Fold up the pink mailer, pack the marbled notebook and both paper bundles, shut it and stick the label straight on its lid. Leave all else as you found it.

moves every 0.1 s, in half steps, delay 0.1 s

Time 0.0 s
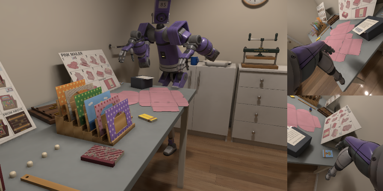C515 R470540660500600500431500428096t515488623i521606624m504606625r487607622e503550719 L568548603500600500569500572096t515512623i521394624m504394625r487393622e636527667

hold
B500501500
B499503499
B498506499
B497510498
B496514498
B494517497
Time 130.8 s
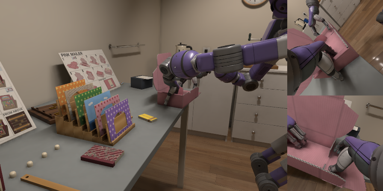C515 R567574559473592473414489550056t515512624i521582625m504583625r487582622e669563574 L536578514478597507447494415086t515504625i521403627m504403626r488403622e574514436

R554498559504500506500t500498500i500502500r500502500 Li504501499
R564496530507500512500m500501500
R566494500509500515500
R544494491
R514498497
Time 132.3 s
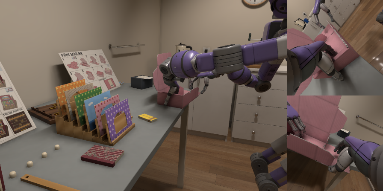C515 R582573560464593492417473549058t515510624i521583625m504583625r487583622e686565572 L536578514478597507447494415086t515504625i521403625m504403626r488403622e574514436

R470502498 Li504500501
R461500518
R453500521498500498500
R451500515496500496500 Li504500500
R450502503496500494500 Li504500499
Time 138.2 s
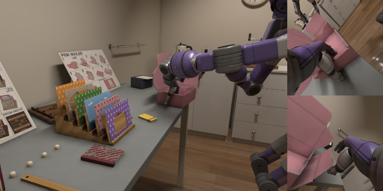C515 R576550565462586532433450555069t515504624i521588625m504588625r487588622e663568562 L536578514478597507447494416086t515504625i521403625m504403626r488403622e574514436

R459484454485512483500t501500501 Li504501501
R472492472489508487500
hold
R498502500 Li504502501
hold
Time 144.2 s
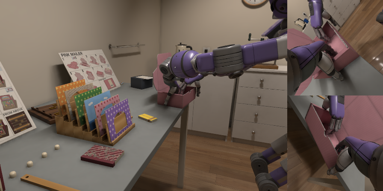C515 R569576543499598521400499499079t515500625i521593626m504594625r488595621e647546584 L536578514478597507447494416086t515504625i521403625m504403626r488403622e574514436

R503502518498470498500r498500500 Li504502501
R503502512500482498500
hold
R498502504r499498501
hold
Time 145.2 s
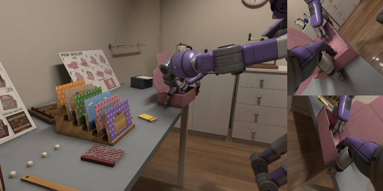C515 R569576547490597522405498468075t515503625i521592626m504593625r488596622e654541592 L536578514478597507447494416086t515504625i521403625m504403626r488403622e574514436

R491504519509468510500t500503500
R489504517511470509500t500503500i500498500m500498500e513478519
R487502515511474511500t500503500i500497500m500497500r500499500 Li504502500
R485502513511478511500
R485502511511480511500t500503499i500497500m500496500r500499500
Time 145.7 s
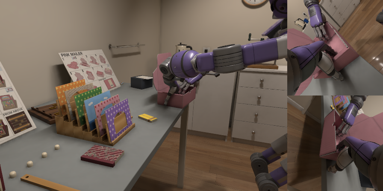C515 R566577552475593526419494442066t516509625i521588626m504591625r488595622e658536596 L536578514478597507447494416086t515504625i521403626m504403626r488403622e574514436

R485502511513482513500i500497500m500496500r500499500
R485502511515482513500t500503500i500496500m500495500
R483502511515482515500t500504500i500495500m500495500r500499500
R483500511515482517500t500504500i500495500m500495500r500499500 Li504502500
R483500511517482517500t500504500i500495500m500496500r500499500
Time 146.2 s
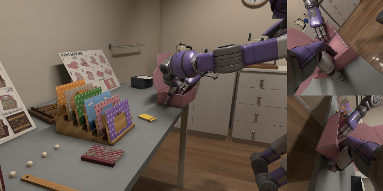C515 R562576554458585531431493428056t516514625i521585626m504585625r488594622e660535598 L536578514478597507447494416086t515504625i521403626m504403626r488403622e574514436

R483500513517482517500t500504500i499494500m500496500r500499500
R483500513515484515500t500504500i499494500m500496500r500499500
R486502509513488511500t500504499i500494499m500496500r500499500
R488502505508494508500t500505499i500493499m500496500r500499500 Li504503501
R490502505506498506500t500506499i500492500m500496500r500498500
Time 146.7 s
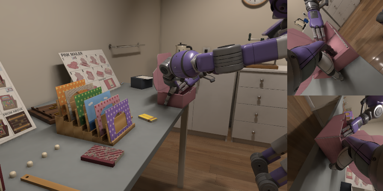C515 R557575557442573535444495417044t516520624i521580626m504578625r488593622e661534599 L536578514478597507447494415086t515504625i521403625m504403626r488403622e574514436

R490502505506498506500t500507499i500492500m500496500
R490502505506498506500t500507499i500492499m500496499r500498500
R490502505506498506500t500508498i499491498m500495499r500498500
R490502505506498504500t500507498i499491498m500495499r500498500
R490502505506498504500t500507499i499492499m500496500r500498500 Li504503502
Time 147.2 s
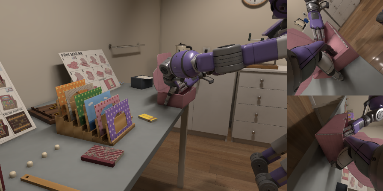C515 R555575558437568538447497416027t516530623i521573625m505572624r488590622e661535598 L536578514478597507447494415086t515504625i521403625m504403626r488403622e574514436

R490502505506498506500t500506499i500492499m500496500r500497500
R492502506506498506500t500506499i500491499m500497500
R490502507506498506500t500509497i500490498m500496499r500497500
R488504507506498506500t500510497i500489498m500496499r500497500 L502532496
Rt500512496i499488497r500497500
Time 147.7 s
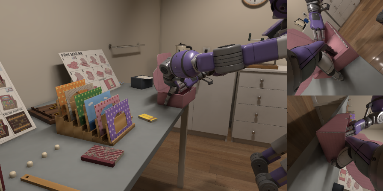C515 R554575558433563540449499414018t517534622i521569625m505566624r488586621e660536597 L536578514478597507447494415086t515504625i521403626m504403626r488403622e574514436

R492502504t500513496r500497500 Li505504500
Rt500515495i499488497m500496499r500497500 Li505504500
Rt501516494i500487497r500497500
Rt501518494i500486497m500496499r500496500
R494502504500498500500 Li505505501
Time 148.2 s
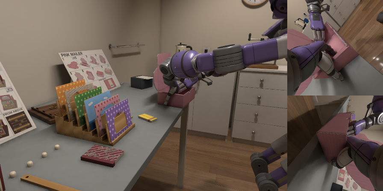C515 R553575558432561540449500414017t516534622i521568625m504565624r488581622e660536597 L536578515478597507447494415086t515504625i520402625m504403626r488403622e574514436

R496502504496494502500t501520492i499485496m500495499r500496500
R496500506492488504500t501522491i499483495m500494498r500496500 L504532494
R496498506490484505500 Li506506502
R496496504490484507500t501523490i499482494m500493497r500496499
R494494504488484507500t501524490i499481494r500496499
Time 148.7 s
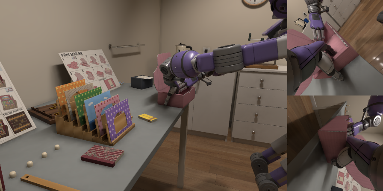C515 R553575559427561532456495410016t517535622i521568625m504564625r488576622e662532600 L536578515478597507447494415086t515504625i520402625m504403626r488403622e574514436

R494492502488484507500
R494494502t501525489i499481494m500493498r500497500
R496494500496496504500t500526488r500497500
Rt500527487i500481493m500493497r500497500
Ri500481493r500497500
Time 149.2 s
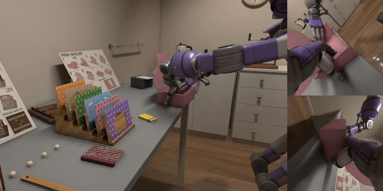C515 R553574559423560521465487407013t518536622i520565625m504563625r488570621e661526602 L536578515478597507447494415086t515504625i520402625m504403626r488403622e574514436

Li506506502
R496496498t499526487r500497500 Li506506501
hold
Rr500497500
R496498494504502500500 Li507506501
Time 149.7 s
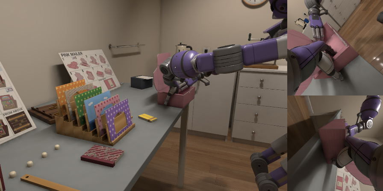C515 R553574559423560521465487407012t518537622i521565625m504562624r488566621e661526602 L536578515478597507447494415086t515504625i520402625m504403626r488403622e574514436

R494502492512512495500r500497500
R494504492518518493500
R494508492519522491500t498526487r500497500
R494508494514518493500
Rm501495499r500497499
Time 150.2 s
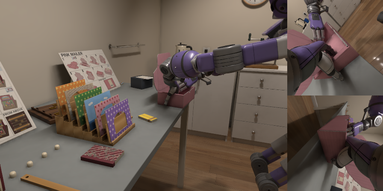C515 R553574559430561536454499411012t517536622i521564624m504561623r488562621e661534598 L536578515478597507447494415086t515504625i521403625m504403626r488403622e574514436

R496506500498498500500 Li507506502
R496504502492488504500
R498504502488482505500
R498502502488480507500
R496500500486480507500
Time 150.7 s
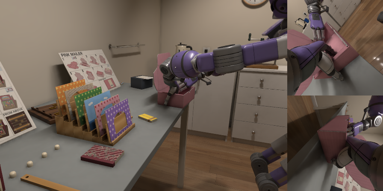C515 R553574559427561532457496410012t517536622i521563624m504561624r488559620e661533599 L536578515478597507448494415086t515504625i521403626m504403626r488403622e574514436

R496498498486478507500
R496498502490484507500
R496498502494492504500t498529486i499485494m500496498r500499500
Li506506501
hold
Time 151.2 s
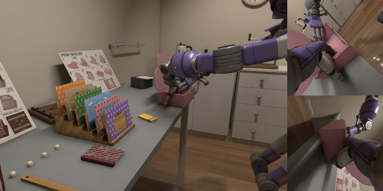C515 R552574559422560517469486406011t518536622i521563625m505561624r488560620e659521603 L536578515478597507448495415086t515504625i521402626m504403626r488403622e574514436

Rt497526487i500484494r500498500
Li506507501
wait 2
R498502496500500492500t495519492i499488496m500497499
R496504494499506480500t494513495i499491497m500499500r500499500
R496508494500510474500t493509497i499493498m501500500
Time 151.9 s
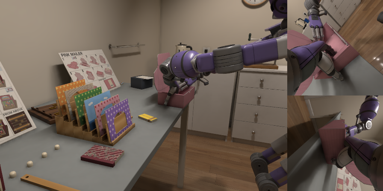C515 R552574559424563518467487406011t517537622i522564625m504562624r488560621e658521603 L536578515478597507447495415086t515504625i521403625m504403626r488403622e574514436

R496510494500510470500t494506497i500495498
R496514494500510468500t495504498i500496499m500501500r500499500
R494516496500512470500t498503499i500497499
R494518496500512470500t500503500i500498500
R494518498500512470500t503503500m499499500
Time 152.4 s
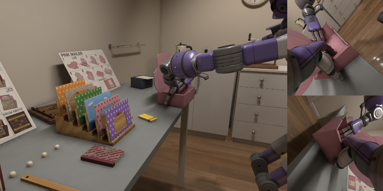C515 R553576558444579525456497410015t511534622i521564625m505564625r488560621e652519601 L536578515478597507448494415086t515504625i521403625m504403626r488403622e574514436

R496516500499508480500t503505500m500498500 Li505506501
Rt504505499r500500501
R502510502500500496500r500500501
Rr500499500
Rt504505499r500497499 L502532492
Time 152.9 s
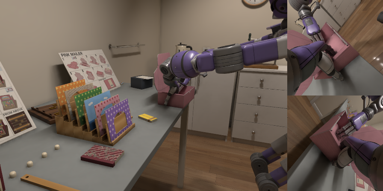C515 R552577558456586527451503413016t512533623i521565625m504563625r488561622e647518600 L536578515478597507447494415086t515504625i521403625m504403626r488403622e574514436

hold
Rt504508498i500496499m500498499
Rt505520493i500490497m500495498r500497499 Li505507502
Rt506531486i500483494m500492497r501495498
Rt507533484i499482494m500491497r501494498
R502510500498500498500
R502506494490494503500t507529485m500492497r500495498
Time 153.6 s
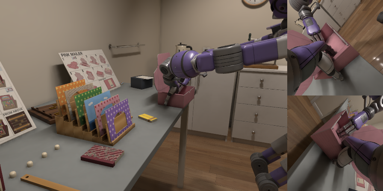C515 R552577559457586528451503413004t513539621i520558623m504559624r488558621e647518600 L536578515478597507447494415085t515504625i521403626m504403626r488403622e574514436

R502504494484490505500t507528486i500488496
R502502496480488507500t508528486r501494498
R500502496479486509500
R500502496481486509500
R500500496481488509500
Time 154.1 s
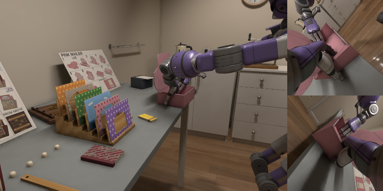C515 R553577560449585511460488409004t514539622i520558624m504558624r488559621e651520601 L536578515478597507447494415085t515504625i521403626m504403626r488403622e574514436

R500500494486492507500r500493497
Rt508527486
hold
Rr501492496
Li505506501
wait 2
R498498492509504510500t508520491i500492497m501495498r501493497
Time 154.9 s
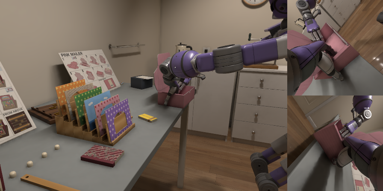C515 R553577560446584503464481409004t514540621i520558624m504559624r488559621e654524601 L536578515478597507447494415086t515504625i521403625m504403626r488403622e574514436

R498498492519510521500t508516494i500495498m500496498r500494497
R498496492524510525500t507512496i500497499m500497499
R498494492521508523500t506508497i500498499m500498499r500495498e518518501
R498494492522508525500t504507498i500499500m500499499e527552490
R498496494524510525500t501507498i500501500e531566484
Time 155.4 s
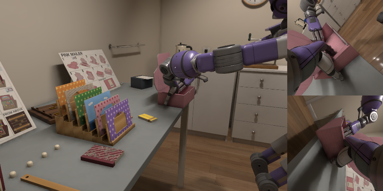C515 R552576560435573520461490408006t519538623i521558624m504559625r487558621e656522602 L536578515478597507447495415086t515504625i521403625m504403626r488403622e574514436

R498498496519508519500t499507498
R498500498t497508498i500496499m500499501r501498499
Rt496507498
hold
Rt495508498
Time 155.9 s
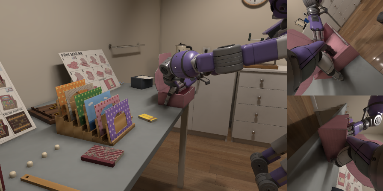C515 R552575560428562531457496410006t521537623i521558624m504559625r488558621e660531600 L536578515478597507447495415086t515504625i521403625m504403626r488403622e574515436

R498510500502502504500r500498499
R498520500t495508497
R498526500504502502500
R498530500i500498500
R498532500t498507498i500497499m500498499r500500501
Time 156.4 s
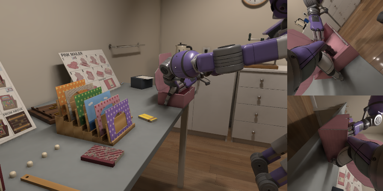C515 R552575559429562532456496410006t518537623i521557624m504558625r488558621e660532599 L536578515478597507447494415086t515504625i521403625m504403626r488403622e574515436

R498534502 Li505506502
R498536502
R498536502r500498499
R498538502
hold
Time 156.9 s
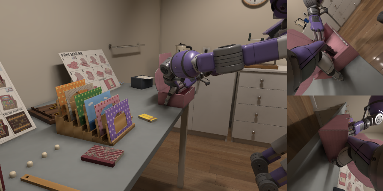C515 R552576559430564532456496410006t516536624i521557624m504558625r488558622e659532599 L536578515478597507447494415086t515504625i521403626m504403626r488403622e574515436

Rr500499500 Li506505501
hold
hold
R496510504t501505499i500499500 L502510494i506505500
R494486504t500501500m500499500r500500499 L500490494
R483482509506498506500t500499500i500500499m500501500r500501500 L486486499490496509500
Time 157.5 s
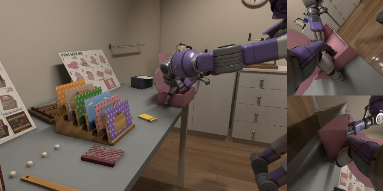C515 R552576559431565532456497410006t515536624i521557625m504558625r488558622e659531600 L536577514478597505447493415085t515504625i524404626m504403626r488403622e574514436

R475484514502496502500t499500500m500500499r500499500 L474490506497490512500i503503500
R471494514500496496500t499500500i500501500m500501500r500501500 L471498510501488512500i499500500
R469498514500496492500i500500501r500500499 L467500510501488512500i495496500e499488510
R469498514499496490500t500496499i500504500m500504500r500505500 L467500510501488510500i494495500
R471496514499496490500t500497500i500502500r500505500 L469498510501488510500
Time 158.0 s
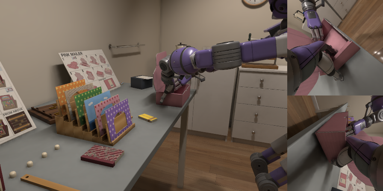C515 R545573562432567530459499409010t515534624i521558625m504559625r487560621e653525600 L529575516469595502456487411085t515504625i524405626m504403626r488403622e573511437

R471496514500496492500t500492500i500509500m500508500r500509500 L469502510503488512500
R471498514500496492500t500493501i500508501m500507501r500507500 L471502510503490512500
R481500509500498494500r500505500 L480502505500492506500
R494500502
hold
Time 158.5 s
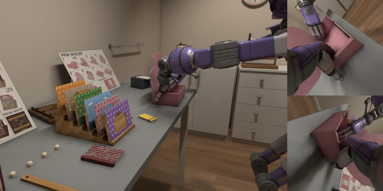C515 R539573566436571528462502408028t515526625i521568625m504568626r487570621e645520598 L522575518462592499465485407086t515504625i521403626m504403626r488402622e573511440

Rt500499500
hold
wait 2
R502500498
hold
hold
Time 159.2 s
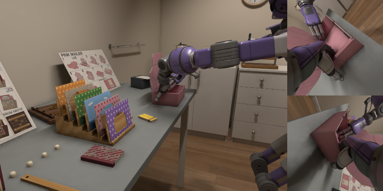C515 R539572565436571528462502408029t515525625i521568625m504568626r487570621e645520598 L522575518462592499465485407086t515504625i521403626m504403626r488402622e573511440

hold
R510492497 L510494497
R518484495500500498500 L518480493
R516476495497500486500 L522450493499498490500
R508472498492500474500 L522426493499494480500
R504470496492500468500 L525416484500490474500t500496501i500501500m500501500e497454482
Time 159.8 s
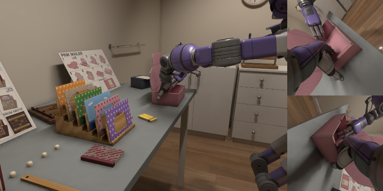C515 R542569564439574528462503408029t515525625i521568625m504568626r487570621e646518599 L525570516464593499466486407086t515504625i521403626m504403626r488402622e573508437

R504470498492500468500 L530420468501486476500t500499500r500502500
R506468498492500468500 L539442442503482484500t500497500
R506468496492500466500 L545470419503478490500t500490501i500504501m500503500r500503500
R504470496492500466500 L547486407506476494500t500499500i500502500m500502500
R506470496492502468500t500498500i500503501m500502500r500502500e467470480 L547492407506474496500t500495500i500503500r500502500
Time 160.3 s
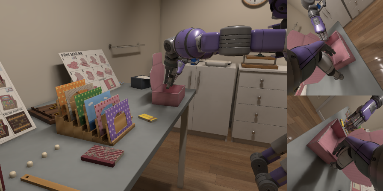C515 R544562563463590521463506407029t515525625i521568625m504568626r487570621e639511596 L534553505480598497477492403079t515499625i521405626m504405626r488405622e575499422

R515470485492502470500 L547492409506476498500t500504499i500497499m500501500
R526470472492502472500i500502500m500502500 L547492409506476498500t500501499i500502499m500503499r500502500
R543478449493504482500t500495500i500505500m500506500r500505500 L547494407506476498500t500498500i500501500m500502500r500502500e566494404
R556484433494506492500t500499500i500501500m500502500r500501500 L547492409506476498500t501487501i500507501m500504500r500503500e573494412
R562488426494506498500t501494500i500506500m500506500r500505500 L547490411506476496500t500499500i500502500m500502500e581498415
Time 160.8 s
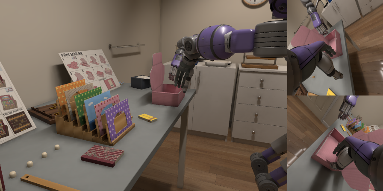C515 R551554556486598514463508407035t514522625i521572626m504572626r487573621e634505594 L547551480482598498501499400074t515497625i521408626m504408625r488407622e589497392

R565488422494506500500t501498500i500501500m500501500r500501500 L547492409506476496500t500497500i500503500m500502500r500503500
R565490422494506500500t500493500i500506500m500506500r500506500e521490515 L547494407506476498500t499504499i500498499m500501500
R565488422494506500500t500499500i500501500m500501500r500501500e517488511 L547492407506476498500t500503499r500502500
R563490422494506500500t500494500i500506500m500506500r500506500e510492507 L547492409506476496500t500496500i500503500m500503500
R565490422492506500500t500499500i500501500m500501500r500501500e504496502 L547492407506476496500t500499500i500502500m500502500r500502500
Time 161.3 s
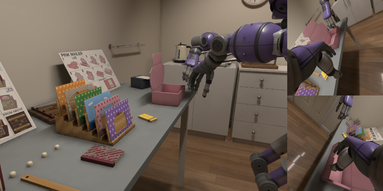C515 R568551536487599511458504409047t515516625i521578626m504578626r487578621e640503598 L560549455484599501523505403069t515494625i521410625m504411625r488411622e614498372

R563490422492506498500t500493500i500506500m500506500r500506500e500494502 L547492409504476498500t500497500i500502500r500502500
R564490424494506498500t500498500i500501500m500501500r500501500 L547492409504476498500t500491500i500505500m500503500r500503500
R564490424494506500500t500494500i500507500m500506500r500506500 L545492409506476498500t500501500i500501500m500501500
R560488426494506500500t500490500i500510500m500510500r500510500 L547492407506476498500t500494500i500505500m500503500r500503500
R537494454t500485500i500515500m500515500r500514500 L547492409506476498500t500502500i500502500
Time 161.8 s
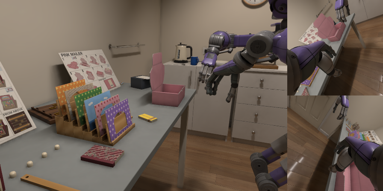C515 R585548515487599506453499412058t515510625i521583626m504583626r487584622e639502598 L572546430485599503545509411058t515487625i521415626m504414625r488414622e647501363

R513498485t500486499i500513499m500513499r500512500 L543494417506478498500t500496500i500502500m500501500
Rr500508500 L525496448t500503500m500501500
Rt500497500 L509498481500496498500
hold
hold
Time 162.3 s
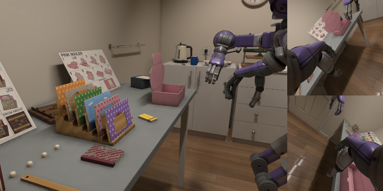C515 R590547509487599505451498413092t515493624i521600625m503600625r487600622e637502596 L581545414486599505557512419057t515488625i521417625m504416625r488416622e668503365

hold
B501502500
B502505499
B504508499
B505511499
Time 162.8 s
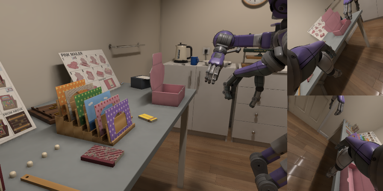C515 R590547508487599505451498413092t515493625i521600625m503600625r487600622e636502596 L580545413486599504557512419058t515489625i521417625m504417625r488416622e667503364

B506515499
B508519498
B510522498
B511524498
B512527498
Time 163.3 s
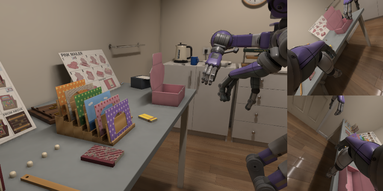C515 R583547502487599505451498413092t515493625i521600625m503600625r487600622e631502589 L573545407486599505557512419058t515489625i521417625m504417625r488416622e660503358

B513529497
B514531497
B515534497
B515535497
B516536496
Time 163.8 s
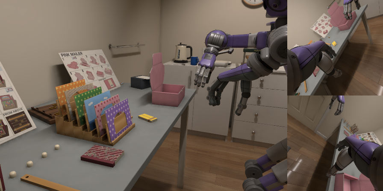C515 R571547490487599505450498413092t515493625i521600625m503600625r487600622e619502577 L560545395486599505556512418058t515489625i521417625m504417625r488416622e647503345

B517537496
B517538496
B517539496
B517539496
B517539497
